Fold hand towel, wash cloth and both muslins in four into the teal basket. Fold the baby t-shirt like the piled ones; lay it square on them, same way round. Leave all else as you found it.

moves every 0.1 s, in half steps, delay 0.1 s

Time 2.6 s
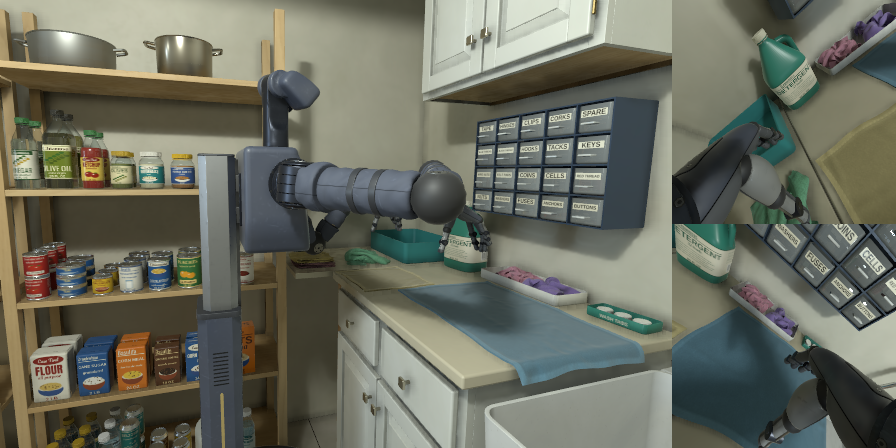C508 R587550506500600500595500531096t515488623i521606624m504606625r487607622l472604602e547510419 L554555630500600500405500469096t515512623i521394624m504394625r487393622l472396602e482569622

hold
Le488492520
Le472478550
Le460464567
Le457454572
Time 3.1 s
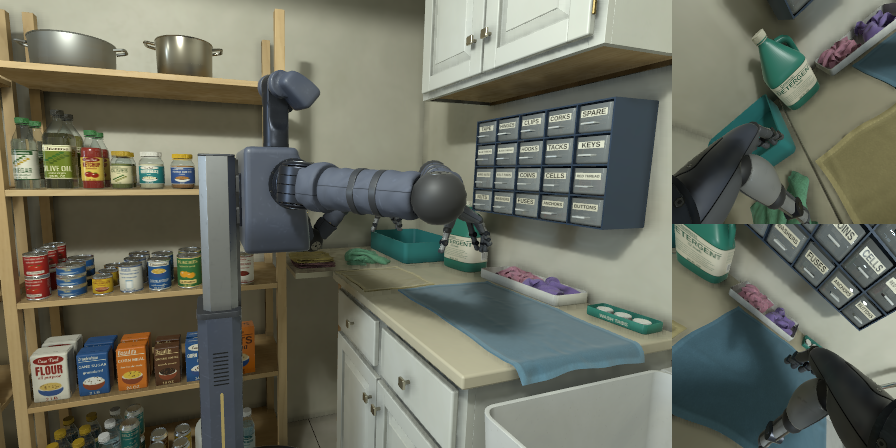C508 R587550505500600500595500531096t515488623i521606624m504606625r487607622l472604602e547511419 L555555629500600500405500470096t515512623i521394624m504394625r487393622l472396602e479567626

R493496507 L495500505
hold
hold
hold
hold
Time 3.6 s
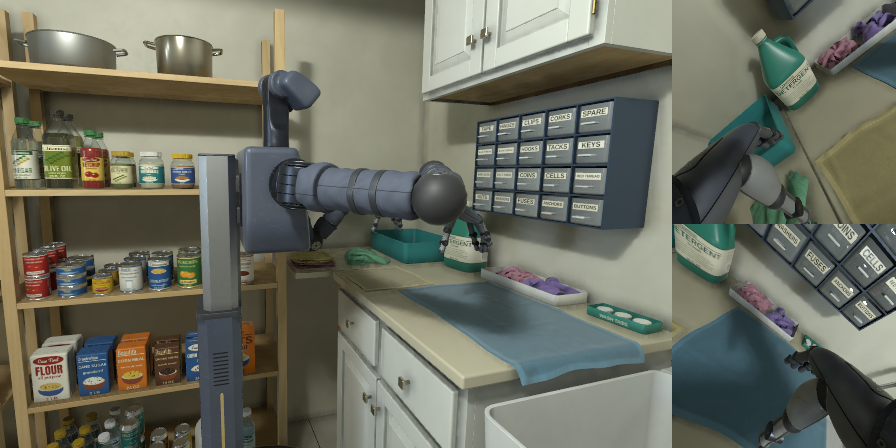C508 R587550505500600500595500531096t515488623i521606624m504606625r487607622l472604602e547511419 L554555629500600500405500469096t515512623i521394624m504394625r487393622l472396602e479567627

L500496480500502500500t500493501i500507501m500508500r500508500l500505503e501496506
L501494456500504498500t500489501i500512501m500512500r500512500l500509505e502488514
L501490443500506498500t500488501i500514501m500512500r500512500l500509504e502480520
L501490439498508500500t500488500i500511500m500512500r500512500l501510504e507474523
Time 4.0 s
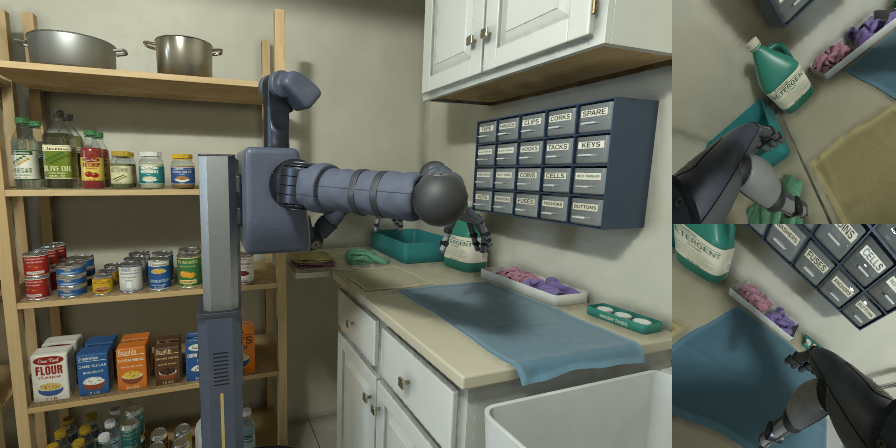C508 R587550505500600500595500531096t515488623i521606624m504606625r487607622l472604602e547511419 L555555622500600500404501471084t515503624i521404626m504403625r488403622l472402606e479566628

L495502505498500500500t500488500i500511500m500512500r500512500l501508503
Lt500488500i500510500m500512500r500512500l500510502
Lt500495500i500501500m500501500r500506500l500507501
Lt500495500i500501500m500501500r500504500l500505500
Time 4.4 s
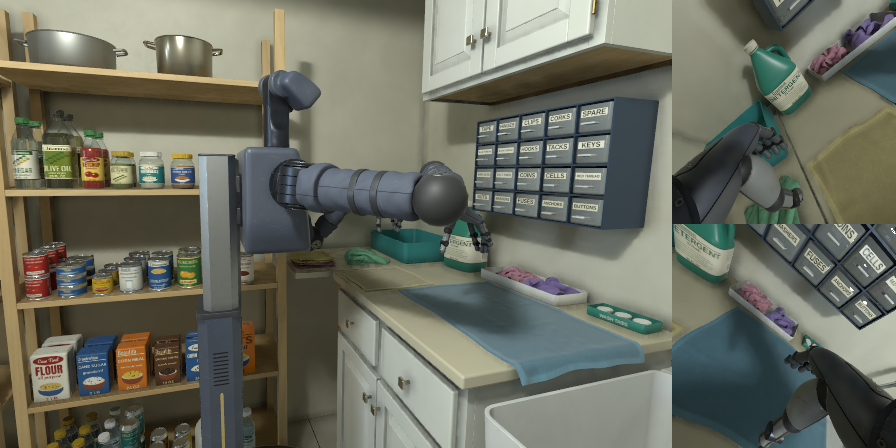C508 R587550505500600500595500531096t515488623i521606624m504606625r487607622l472604602e547511419 L555554622500600500404500471056t515489624i521418626m504418625r488417622l473415610e479565628

Lt500496500i500502500
Lt500492500i500505500m500503500
Lt500499500i500502500 B500500494
Lt500495500i500503500m500502500 B500500484
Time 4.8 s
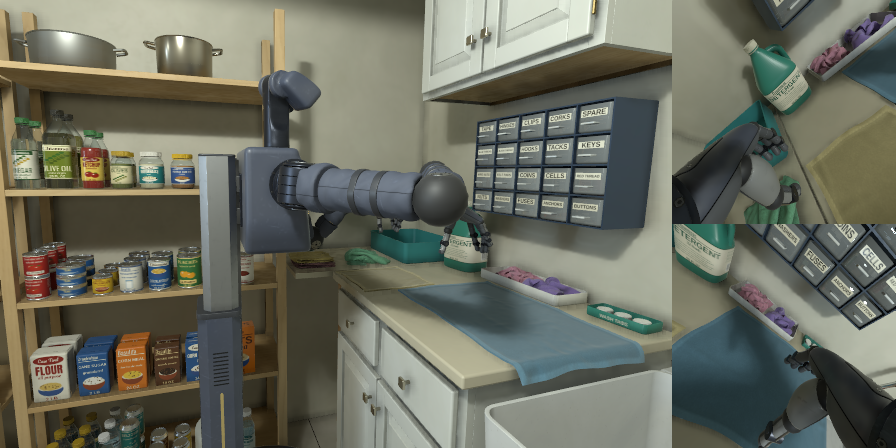C508 R587550505500600500595500531096t515488623i521606624m504606625r487607622l472604602e547511419 L555555622500600500404500471049t515483624i521420626m504418625r488420622l473417610e479565628

Lt500503500i500500499m500502500 B500500470
R501500496 L503498496 B500500458
R503502492 Li500499500 B500500447
B500500439
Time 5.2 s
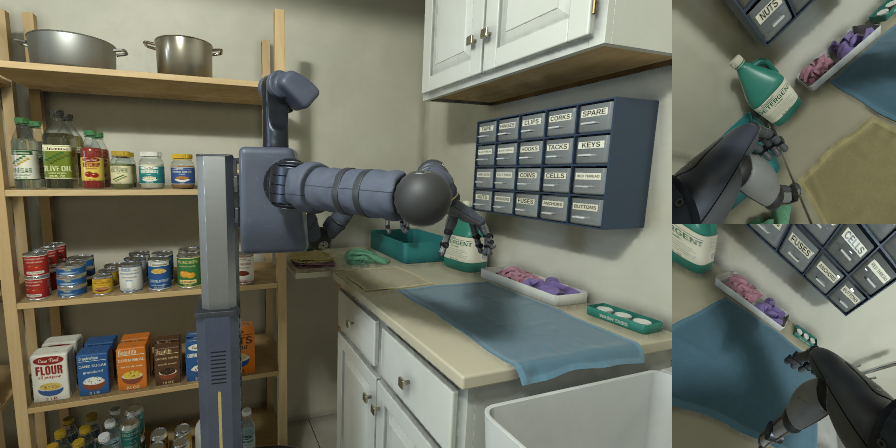C508 R585550492500600500598500521096t515488623i521606624m504606625r487607622l472604602e539511412 L564555612500600500402500481049t515485624i521421625m504420625r488420622l473417610e488565626

R498500498 B500500432
L498500500 B500500427
B500500423
B500500422
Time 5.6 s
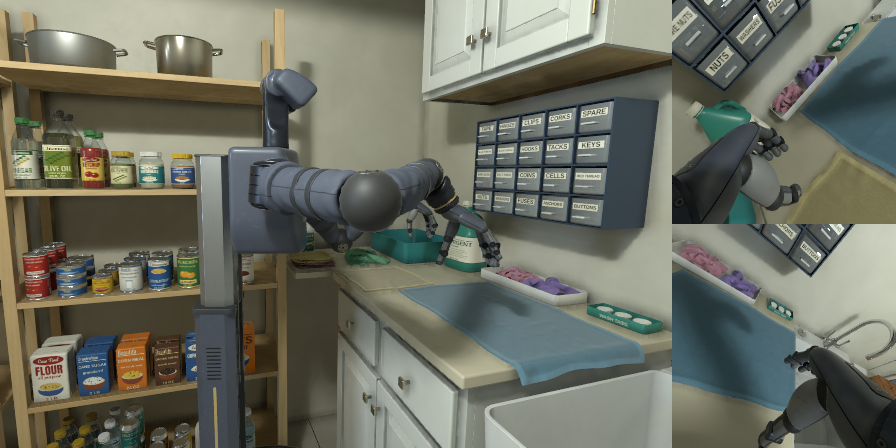C508 R576550464500600500600500501096t515488623i521606624m504606625r487607622l472604602e515511396 L581555586500600500400500502050t515486624i521420625m504420625r488420622l473417610e508565616

B500500423
R498500500 B500500427
B500500432
B500500439
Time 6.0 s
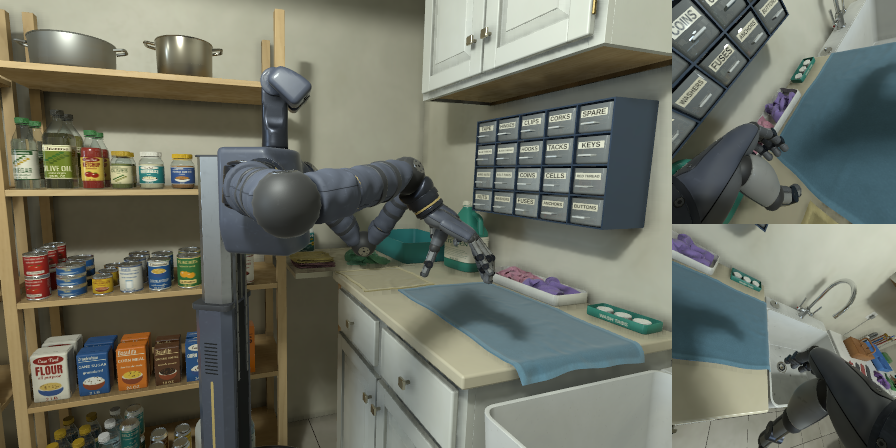C508 R560550437500600500598500478096t515488623i521606624m504606625r487607622l472604602e485511384 L593555554500600500403500524050t515486624i521420625m504420625r488420622l473417610e529565599

B500500448
L500500502 B500500458
B500500470
R502498504 L500500504 B500500482
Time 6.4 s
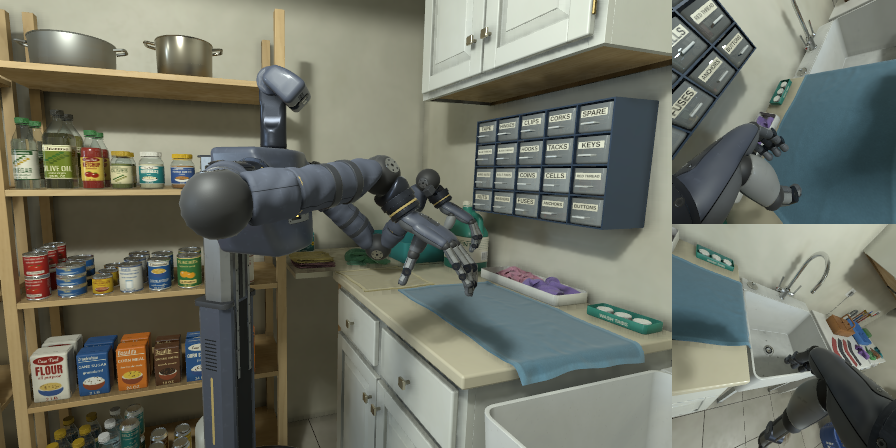C508 R547550421500600500593500464096t515488623i521606624m504606625r487607622l472604602e462511380 L596554532500600500408500538050t515486624i521420625m504420625r488420622l473417610e541565585

hold
R502500504 L501500506
hold
hold
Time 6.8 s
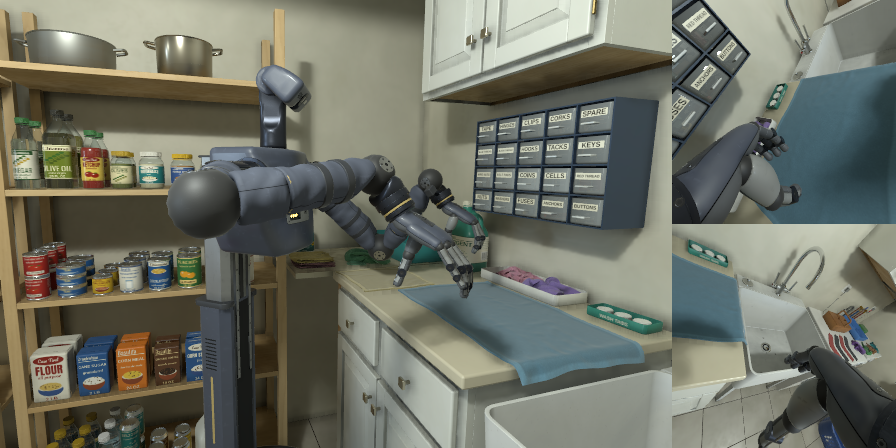C508 R545550420500600500592500462096t515488623i521606624m504606625r487607622l472604602e458511379 L597554530500600500408500540050t515486624i521420625m504420625r488420622l473417610e543565583

hold
hold
B500500496
B500500487
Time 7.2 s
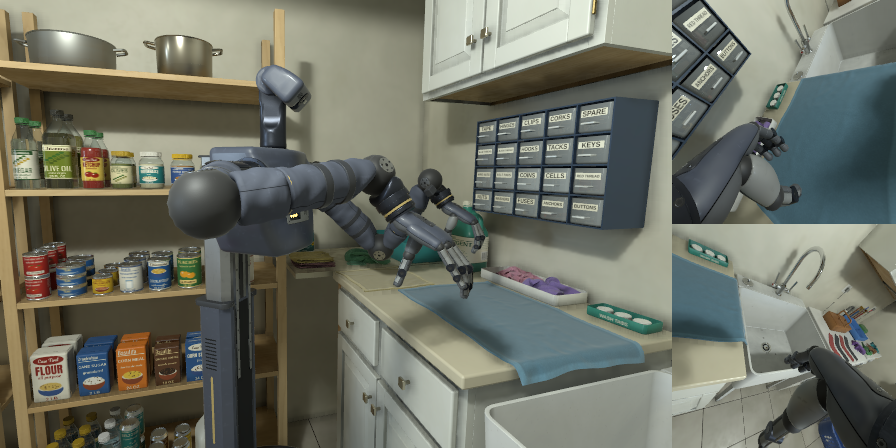C508 R545550420500600500592500462096t515488623i521606624m504606625r487607622l472604602e459511379 L596554530500600500408500540050t515486624i521420625m504420625r488420622l473417610e543565583

B500500474
B500500461
R496500497 L497498494 B500500451
R496500497 B500500442
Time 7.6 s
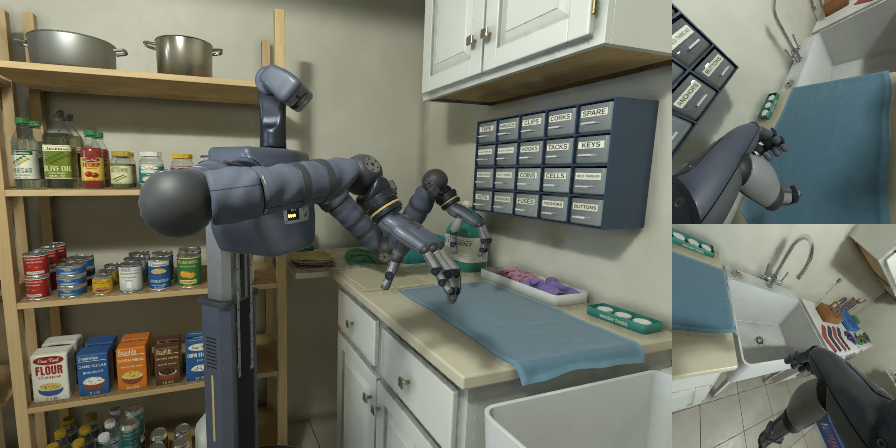C508 R536550412500600500589500454096t515488623i521606624m504606625r487607622l472604602e449511379 L597554517500600499412500548050t515486624i521420625m504420625r488420622l473417610e547565576

L500500498 B500500435
L500500500 B500500429
B500500425
B500500422
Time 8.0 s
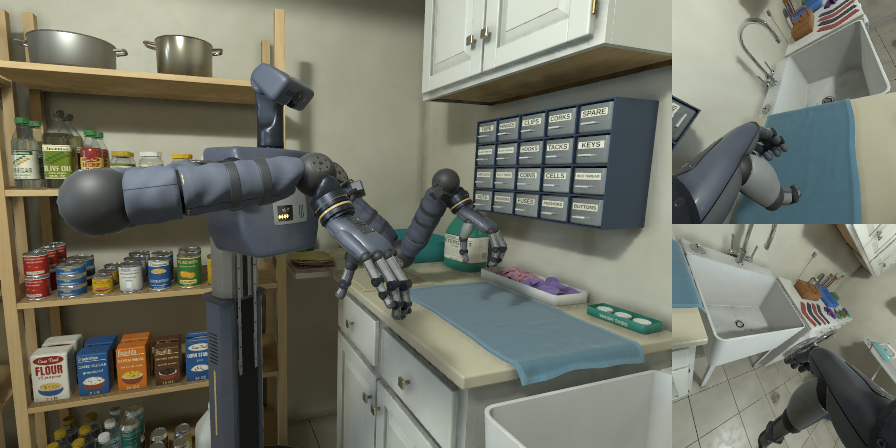C508 R513550396500600500578500437096t515488623i521606624m504606625r487607622l472604602e422511381 L594554487500600500423500564050t515486624i521420625m504420625r488420622l473417610e556565556

R498500498 B500500422
B500500424
B500500429
B500500434
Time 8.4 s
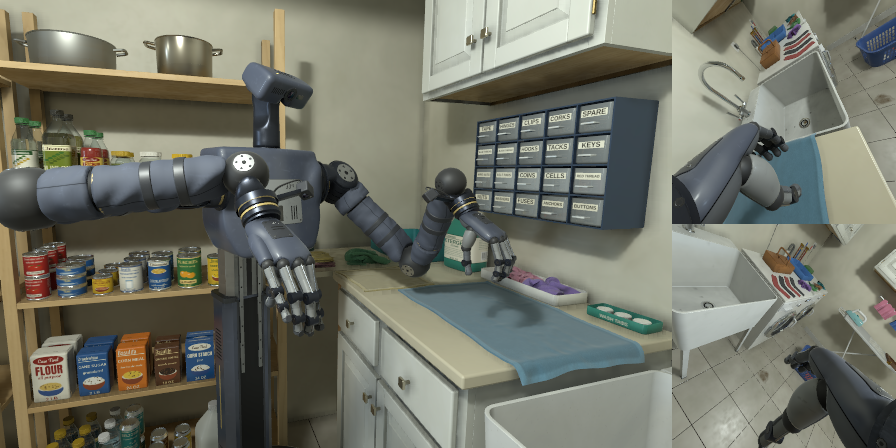C508 R482550384500600500561500421096t515488623i521606624m504606625r487607622l472604602e390511391 L582554454500600500440500580050t515486624i521420625m504420625r488420622l473417610e562565530

B500500442
R502500502 B500500451
B500500462
L502500502 B500500473
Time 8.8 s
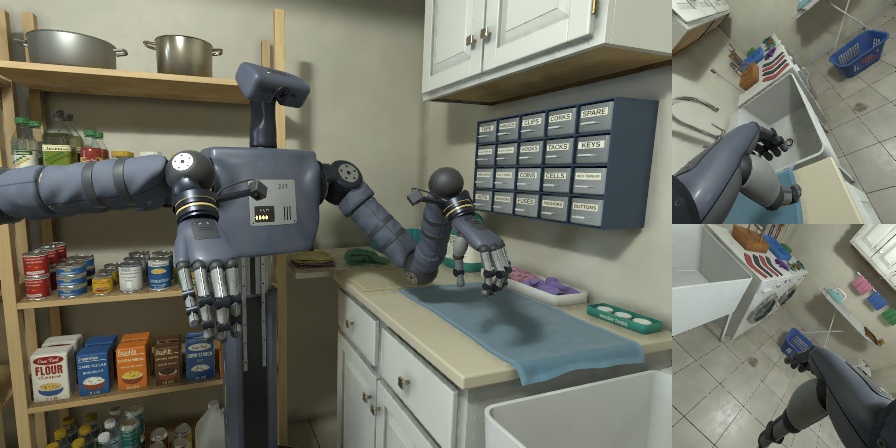C508 R460550381500600500547500412096t515488623i521606624m504606625r487607622l472604602e369511404 L569554433500600500454500589050t515486624i521420625m504420625r488420622l473417610e562565510

R504498501 B500500485
L504500503 B503500495
B513500500
B527500500
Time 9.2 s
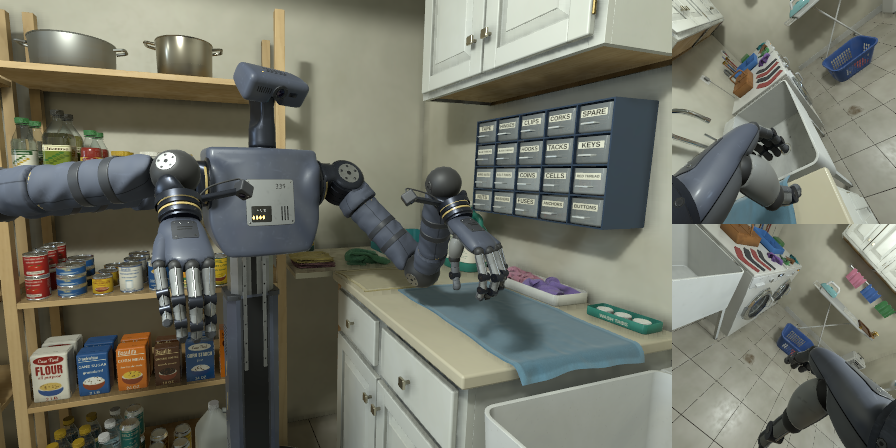C508 R455549380500600500544500410096t515488623i521606624m504606625r487607622l472604602e363511408 L567554429500600500458500591050t515486624i521420625m504420625r488420622l473417610e561565504

B542500500
B552500500
R505506491 B558500499
B558500499
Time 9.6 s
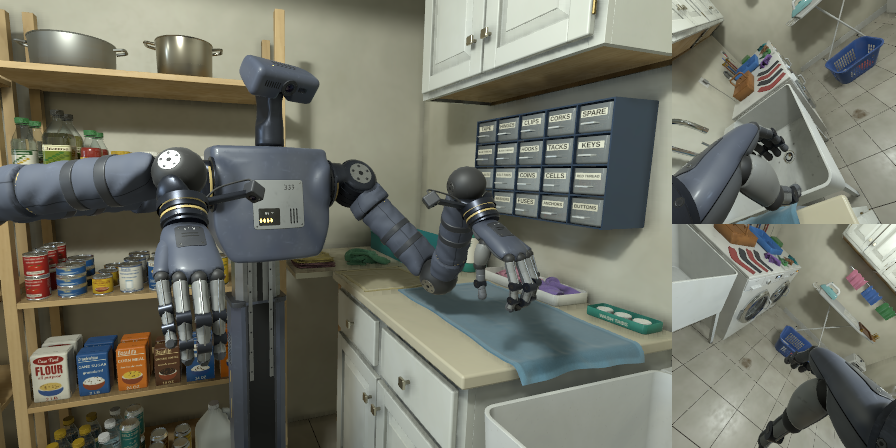C508 R463550363500600500544500410096t515488623i521606624m504606625r487607622l472604602e370511393 L575554411500600500458500591050t515486624i521420625m504420625r488420622l473417610e569565489

B554500499
B546500499
B535500499
B520500500
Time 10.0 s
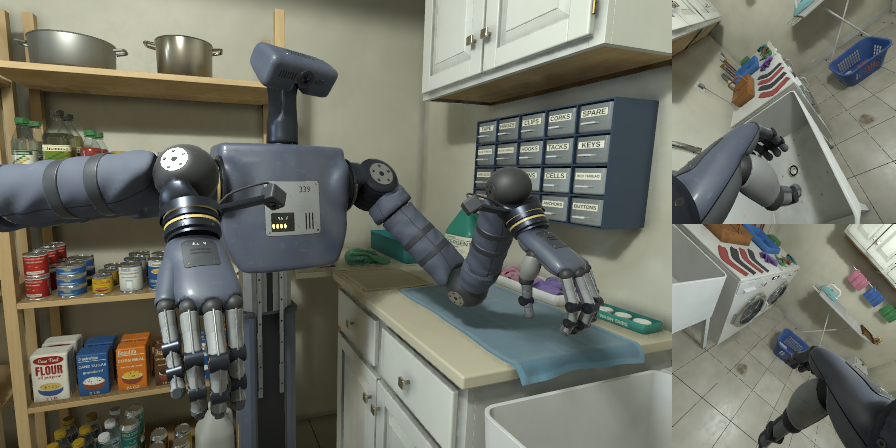C508 R473550342500600500544500410096t515488623i521606624m504606625r487607622l472604602e380511372 L585555390500600500458500591050t515486624i521420625m504420625r488420622l473417610e579565468

B506500501
B499500506
B499500514
B500500523
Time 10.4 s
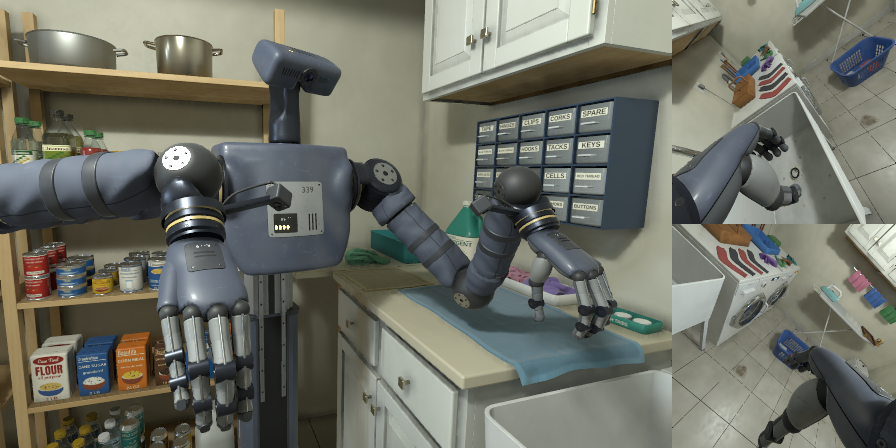C508 R475550341500600500544500410096t515488623i521606624m504606625r487607622l472604602e383511368 L586554390500600500457500590050t515486624i521420625m504420625r488420622l473417610e581565464

B500500530
L506504497 B500500537
R502498502 B500500543
L499498506 B500500550
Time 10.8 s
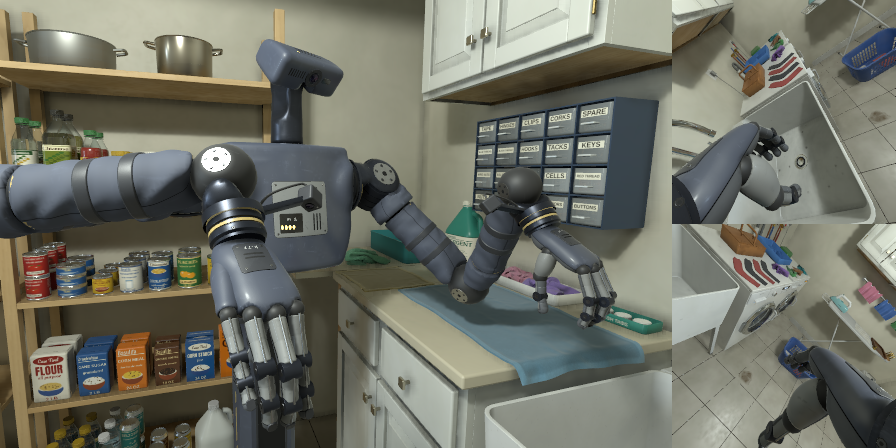C508 R489550341500600500553500415096t515488623i521606624m504606625r487607622l472604602e393511361 L595555401500600500449500586050t515486624i521420625m504420625r488420622l473417610e582565474

B500500556
B500500561
L502500500 B500500566
R502500502 L500500502 B500500571
